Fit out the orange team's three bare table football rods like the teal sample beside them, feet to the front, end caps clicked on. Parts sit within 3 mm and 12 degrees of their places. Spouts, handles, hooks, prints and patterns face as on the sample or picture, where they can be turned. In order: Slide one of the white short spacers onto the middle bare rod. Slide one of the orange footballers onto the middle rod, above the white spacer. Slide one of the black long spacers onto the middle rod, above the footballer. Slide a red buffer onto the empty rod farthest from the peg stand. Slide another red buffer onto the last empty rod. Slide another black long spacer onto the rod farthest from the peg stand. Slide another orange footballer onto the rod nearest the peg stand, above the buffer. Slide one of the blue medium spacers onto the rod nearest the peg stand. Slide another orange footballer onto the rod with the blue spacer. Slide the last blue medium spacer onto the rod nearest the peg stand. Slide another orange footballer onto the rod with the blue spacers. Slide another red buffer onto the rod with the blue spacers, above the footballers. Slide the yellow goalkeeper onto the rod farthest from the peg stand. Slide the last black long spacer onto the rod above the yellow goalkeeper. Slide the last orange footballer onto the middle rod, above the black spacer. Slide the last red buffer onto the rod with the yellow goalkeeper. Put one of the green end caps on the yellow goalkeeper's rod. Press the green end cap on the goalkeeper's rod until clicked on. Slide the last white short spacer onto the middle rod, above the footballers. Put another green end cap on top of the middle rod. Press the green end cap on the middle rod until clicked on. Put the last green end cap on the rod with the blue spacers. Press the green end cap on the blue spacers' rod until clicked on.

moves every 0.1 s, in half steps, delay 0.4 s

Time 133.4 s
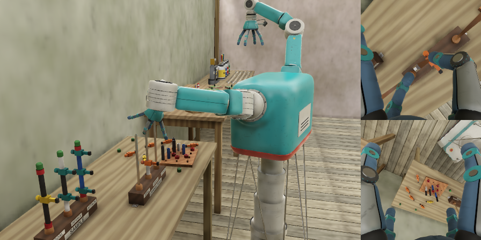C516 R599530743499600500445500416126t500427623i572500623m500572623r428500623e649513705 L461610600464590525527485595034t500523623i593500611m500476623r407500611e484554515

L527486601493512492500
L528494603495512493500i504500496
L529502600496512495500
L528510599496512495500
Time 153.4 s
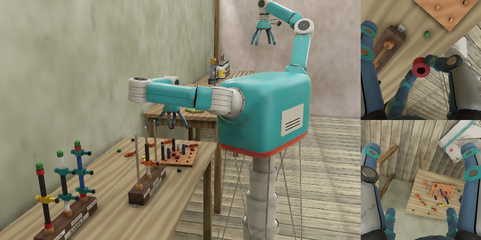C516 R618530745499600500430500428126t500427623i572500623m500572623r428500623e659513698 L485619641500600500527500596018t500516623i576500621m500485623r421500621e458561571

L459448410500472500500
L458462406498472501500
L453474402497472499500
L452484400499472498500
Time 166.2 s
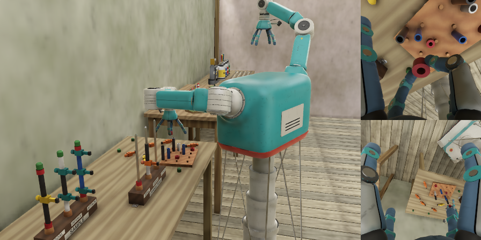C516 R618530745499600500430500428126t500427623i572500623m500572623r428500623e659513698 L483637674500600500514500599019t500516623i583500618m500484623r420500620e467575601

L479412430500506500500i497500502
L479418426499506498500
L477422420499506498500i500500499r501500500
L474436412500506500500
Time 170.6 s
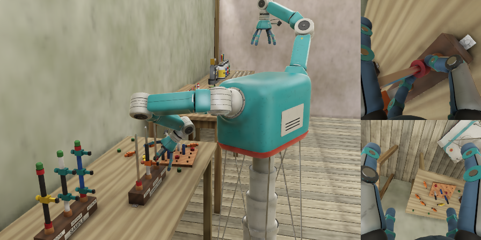C516 R618530745499600500430500428126t500427623i572500623m500572623r428500623e659513698 L468660626433574499526524593020t500516623i581500619m500483623r418500619e460584581

hold
L502500499t500498499m500504498
Lt500499500m500500501
L500498500t500502500m500499500
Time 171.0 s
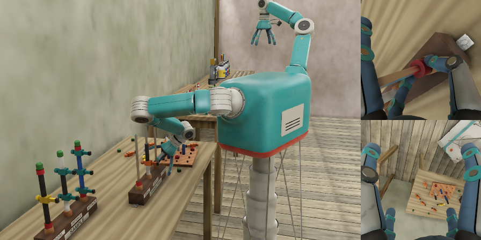C516 R618530745499600500430500428126t500427623i572500623m500572623r428500623e659513698 L468663626433574500526524593020t500516623i581500619m500483623r418500619e460586582

L499490498t500503500m500497500
L499466498t500504500m500496499
L502440499t500507500i504500498m500494500r496500498
L501414502i509500494m500495500r491500494
L500396500i510500493m500496500r490500493
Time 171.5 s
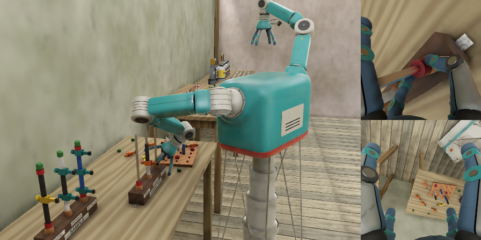C516 R618530745499600500430500428126t500427623i572500623m500572623r428500623e659513698 L468662626433575499526524593023t500518623i581500619m500481623r418500619e460585582

L499386498i509500493r491500493
L501386497499500498500i507500495r493500495e500422478
Re500500500 L500386500499498491500i505500496e502418470
L498388501501494483500r498500498
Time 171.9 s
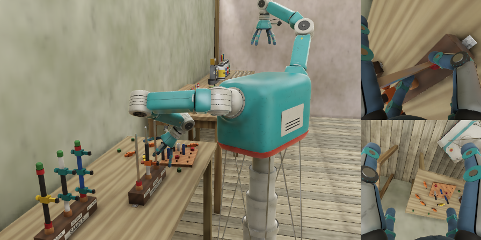C516 R618530745499600500430500428126t500427623i572500623m500572623r428500623e659513698 L468646626433575500526524593035t500525623i589500615m500476623r411500614e458575579

L497400499502492473500
L496420498502494466500r498500498
L495432503502494463500r498500498
L498438511504490462500
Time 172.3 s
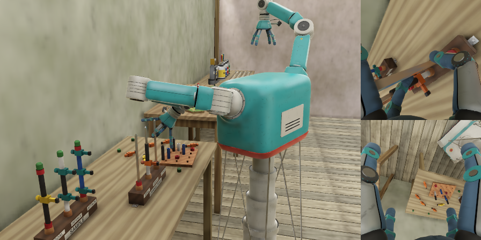C516 R618530745499600500430500428126t500427623i572500623m500572623r428500623e659513698 L468622626438579499526522594037t500525623i596500609m500475623r405500610e459558571

L501440535503484465500
L503448557503480472500r498500498
L506486577503474479500
L505532582504468483500
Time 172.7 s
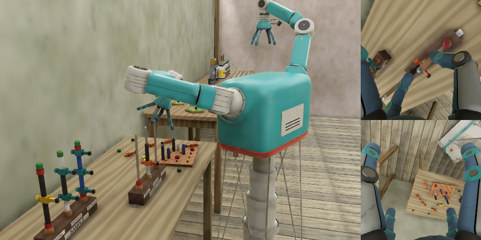C516 R618530745499600500430500428126t500427623i572500623m500572623r428500623e659513698 L468607627462592498526513596037t500525623i596500609m500475623r407500611e460550562

L505568578503466486500r498500498e503536579
L506584568504468488500
L507588562505472490500r498500498
L506588561506472491500r496500496
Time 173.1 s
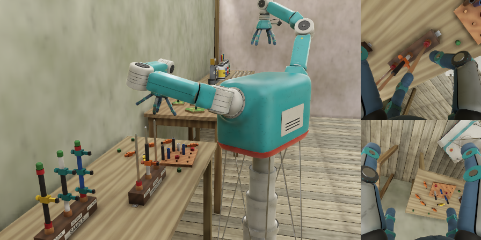C516 R618530745499600500430500428126t500427623i572500623m500572623r428500623e659513698 L469604642480598495509507599037t500525623i596500609m500475623r407500612e461551574

L506590561506472491500
L506588561506472491500
L506588561508472490500
L505586559509474492500
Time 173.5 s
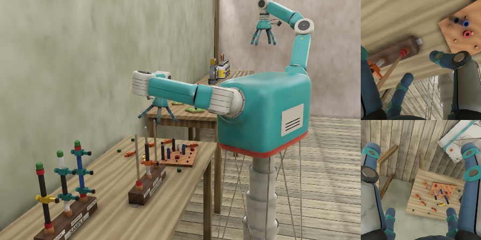C516 R618530745499600500430500428126t500427623i572500623m500572623r428500623e659513698 L471623656489599494487505599037t500525623i596500609m500475623r409500613e462562589

L504574550507476493500
L505556537506482494500
L503528519503490498500
hold
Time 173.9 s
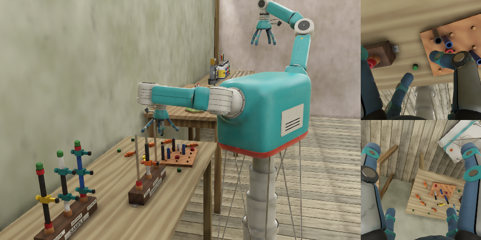C516 R618530745499600500430500428126t500427623i572500623m500572623r428500623e659513698 L472643670498600497467502594037t500525623i596500609m500475623r408500612e466575600

hold
hold
L503526498t500496500m500504500
L506554498t500497499m500504499r496500497
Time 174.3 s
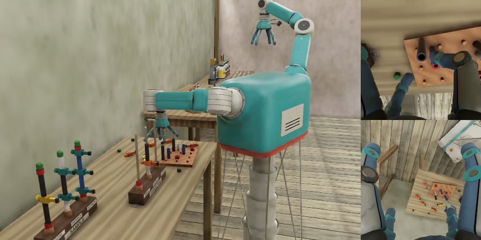C516 R618530745499600500430500428126t500427623i572500623m500572623r428500623e659513698 L472651675500600499459501591037t500525623i596500609m500475623r408500612e469581604

L506556498t500497500m500503500r496500496
L502536499t500498499m500503499r497500497
L502518499t500496499i497500502m500506498r501500501
Lt500499500i499500500m500502500r499500499
Lt500497499i497500502m500504498r503500502
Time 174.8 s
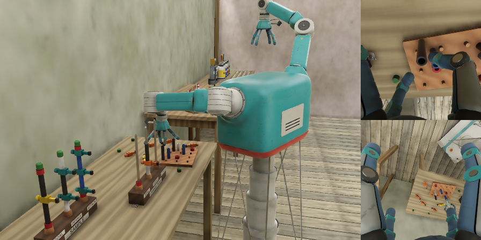C516 R618530745499600500430500428126t500427623i572500623m500572623r428500623e659513698 L473658675500600499459501591031t500522623i596500609m500478623r407500611e470586605

Lt500502501i502500498m500497501r499500499
Lt500498501m500501501
Lt500498501m500501502
Lt500496500
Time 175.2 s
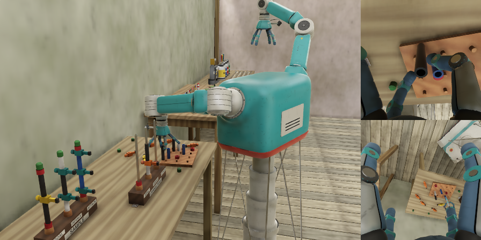C516 R618530745499600500430500428126t500427623i572500623m500572623r428500623e659513698 L473662675500600499459501591025t500520622i594500610m500481622r405500610e471587605

Lt500495500m500504500
Lm500505500
Lt500496500m500505500
Lt500495500m500505500
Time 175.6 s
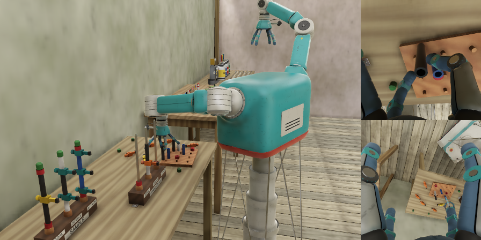C516 R618530745499600500430500428126t500427623i572500623m500572623r428500623e659513698 L473662675500600499459501591023t500518623i595500609m500482623r406500610e471587605

Lt500498499m500504498
Lt500495497i499500501m500509495r500500499
Lt500492495i497500503m500514492r503500503
L499494498t500491495i495500504m500512493r505500504
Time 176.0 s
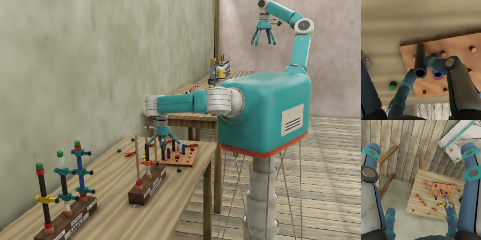C516 R618530745499600500430500428126t500427623i572500623m500572623r428500623e659513698 L473662675500600499459500591015t500514623i596500608m500485624r405500610e471587605

L501472497t500490495i495500504m500513494r506500504
L501444494i495500504m500512494r505500504
L496418483i495500504r506500504
L495406470i494500504m500513493r506500504
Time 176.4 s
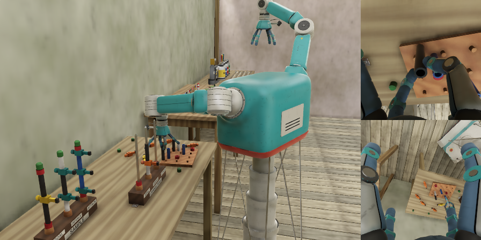C516 R618530745499600500430500428126t500427623i572500623m500572623r428500623e659513698 L473662675500600499459501591013t500513623i594500610m500487623r408500612e471587605

L493402459i494500504r503500502
L493404452i494500503r503500501
L493404448i494500503
L491408446i494500503r502500501
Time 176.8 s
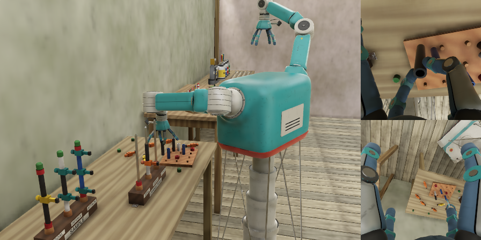C516 R618530745499600500430500428126t500427623i572500623m500572623r428500623e659513698 L472649673500600500459500591012t500512623i588500615m500487623r415500617e467578600

L489406445r504500502
L490408447
L491408446i497500502
L491408446i497500502r503500501e498448449
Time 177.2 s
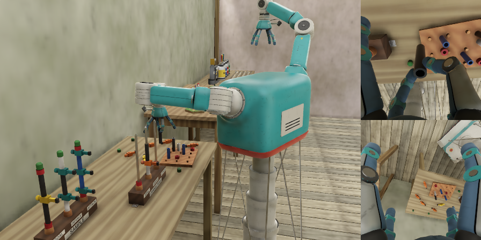C516 R618530745499600500430500428126t500427623i572500623m500572623r428500623e659513698 L471629662500600500459500591012t500512623i581500619m500487623r419500619e461567589

L491408446
L490408444
L489414438
L486420430
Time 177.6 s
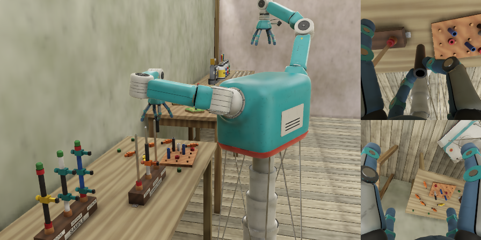C516 R618530745499600500430500428126t500427623i572500623m500572623r428500623e659513698 L468610651500600500459500591012t500512623i577500621m500487623r422500621e460556577

L485436422
L485450410
L482470402
L481484396
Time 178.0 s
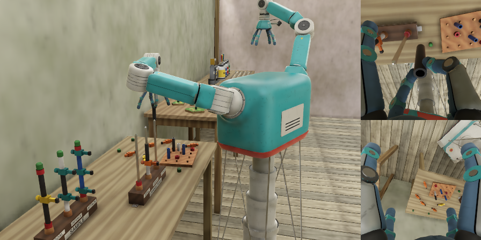C516 R618530745499600500430500428126t500427623i572500623m500572623r428500623e659513698 L466591638500600500459500591012t500512623i575500622m500487623r425500622e461548565

L481494396
L482498398
L482500398
L481498396
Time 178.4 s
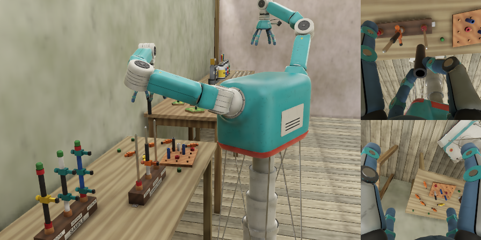C516 R618530745499600500430500428126t500427623i572500623m500572623r428500623e659513698 L462583619500600500459500591012t500512623i575500622m500487623r425500622e463546545

L481498396
L481498400
L485498417
L489498438
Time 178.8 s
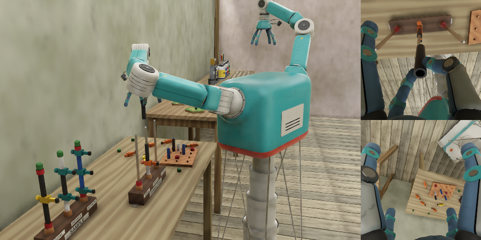C516 R618530745499600500430500428126t500427623i572500623m500572623r428500623e659513698 L458583597500600500459500591012t500512623i575500622m500487623r425500622e471547525

L494498466
L497498485
L500498496
hold
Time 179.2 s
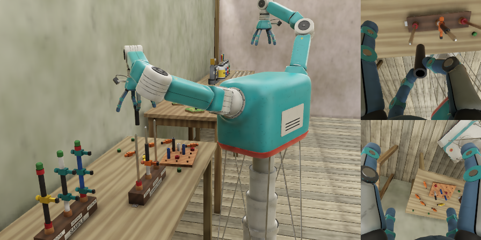C516 R618530745499600500430500428126t500427623i572500623m500572623r428500623e659513698 L454583577500600500459500591012t500512623i575500622m500487623r425500622e482547511

hold
L500522500t500493496m500511494
L501544502501500502500t500494497m500510495
L501546502m500509496
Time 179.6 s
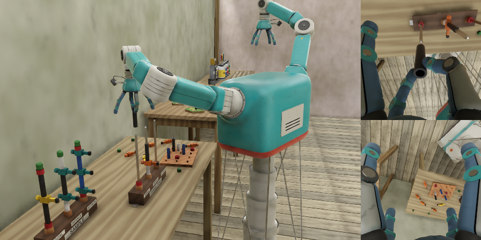C516 R618530745499600500430500428126t500427623i572500623m500572623r428500623e659513698 L453583574500600500459500591012t500512623i575500622m500487623r425500622e483547510

L502540499t500494497i501500499m500508496r499500500
L502542499i502500499m500507497r498500499
L500550500t500495498i503500498r497500499
L500552500i504500498r497500498
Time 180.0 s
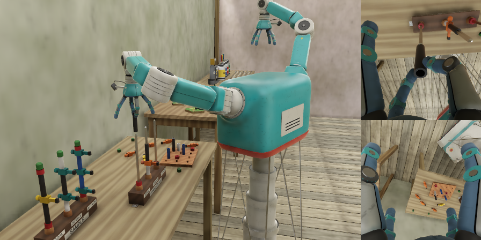C516 R618530745499600500430500428126t500427623i572500623m500572623r428500623e659513698 L453590574500600500459500591013t500513623i575500622m500487623r425500622e484547509

L502552499498500501500r497500498
L503540501490500511500i503500499r497500499
L503530501481500519500m500507497r497500499
L504524502479500523500i502500499
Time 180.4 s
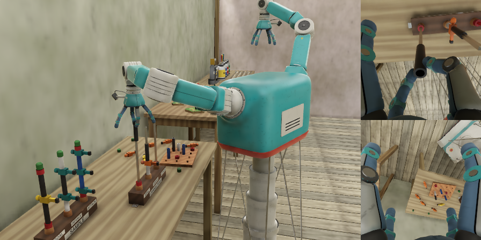C516 R618530745499600500430500428126t500427623i572500623m500572623r428500623e659513698 L453601574500600500459500591013t500513623i578500620m500486623r422500621e484548508

L504524502477502524500
L504526502477502524500
L504526502477502524500
L504524502476504522500
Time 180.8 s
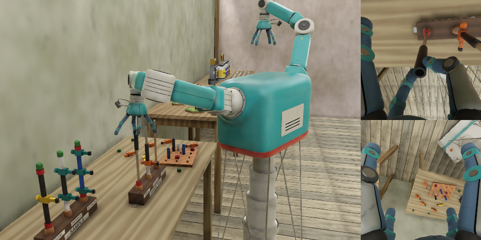C516 R618530745499600500430500428126t500427623i572500623m500572623r428500623e659513698 L453609574489599489459505591013t500513623i581500619m500486623r418500619e481549511

L503524501476504522500e467512538
L503526501477504524500
L504526502477506524500
L506528501478506521500
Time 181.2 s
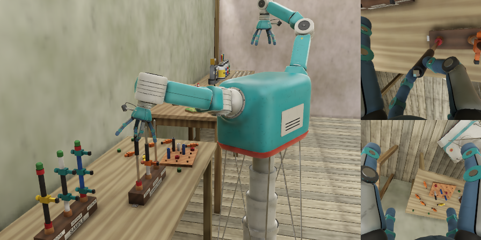C516 R618530745499600500430500428126t500427623i572500623m500572623r428500623e659513698 L453615575471592473459513590013t500512623i582500619m500486624r418500619e474552517

L504530500480506520500
L503548501487504513500
L502570499
L501580497
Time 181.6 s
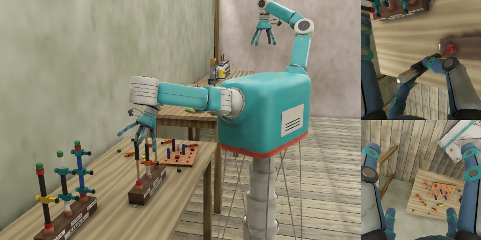C516 R618530745499600500430500428126t500427623i572500623m500572623r428500623e659513698 L453620575455580460460521589014t500512623i582500619m500486624r418500619e467556527

L501578497
L502560499
L502540499
L502520499
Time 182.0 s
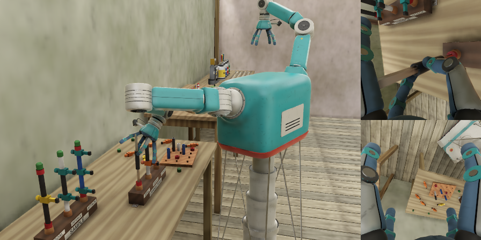C516 R618530745499600500430500428126t500427623i572500623m500572623r428500623e659513698 L453634575450575457460524588014t500512623i582500619m500485624r418500619e463565533

hold
hold
hold
L502498499t500498499m500504498
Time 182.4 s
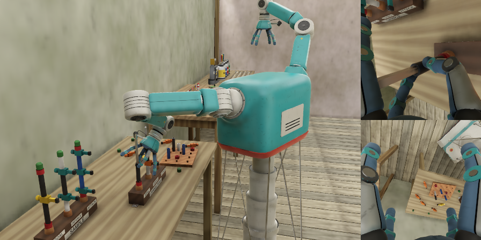C516 R618530745499600500430500428126t500427623i572500623m500572623r428500623e659513698 L454644575450575457460524588014t500512623i582500619m500485624r418500619e461571536

Lt500499500m500501500
Lt500502500m500499500
L500490500t500503500m500497500
L499470498t500504500m500496500
L499444498t500507500i504500498m500493500r496500497
L502418499503500498500t500508500i509500494m500493499r491500494
L500398500506498494500i510500493r489500492
